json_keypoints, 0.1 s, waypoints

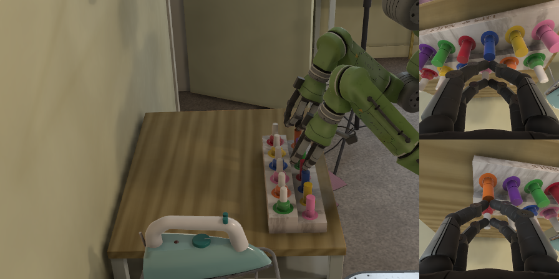R 389 -119 109, 42 7 -91, -15 99 0, 0, tips 18 -7 147, 18 9 147, -18 8 147, -18 -8 147. L 390 88 115, 42 -9 -90, 21 98 0, 0, tips 18 5 147, 18 -7 147, -18 -8 146, -18 5 146. Base. Camera 530 1343 946, 6 -85 -52, -100 -4 -5
{"right": {"points": [338.4, -127.5, 217.4, 390.3, -129.4, 108.8, 387.2, -109.5, 108.8], "thumb": [17.9, -7.4, 146.8], "index": [18.4, 8.7, 146.8], "middle": [-18.4, 7.6, 147.0], "ring": [-18.4, -8.0, 147.0]}, "left": {"points": [340.1, 98.9, 223.4, 392.6, 97.7, 115.0, 388.3, 78.2, 115.0], "thumb": [17.9, 5.5, 146.6], "index": [18.4, -7.1, 146.6], "middle": [-18.4, -7.8, 145.6], "ring": [-18.4, 5.1, 145.7]}, "base": [0.0, 0.0, 0.000]}

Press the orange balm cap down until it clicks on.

{"right": {"points": [338.6, -126.8, 206.6, 389.9, -129.4, 97.7, 386.8, -109.5, 97.7], "thumb": [18.0, -4.4, 146.8], "index": [18.4, 3.2, 145.7], "middle": [-18.4, 2.2, 145.5], "ring": [-18.4, -2.4, 145.5]}, "left": {"points": [340.0, 98.6, 223.4, 392.3, 97.5, 114.9, 388.0, 77.9, 114.9], "thumb": [18.0, 1.7, 145.2], "index": [18.4, -2.4, 144.6], "middle": [-18.4, -3.9, 144.6], "ring": [-18.4, 0.7, 144.7]}, "base": [0.3, -0.3, 0.000]}
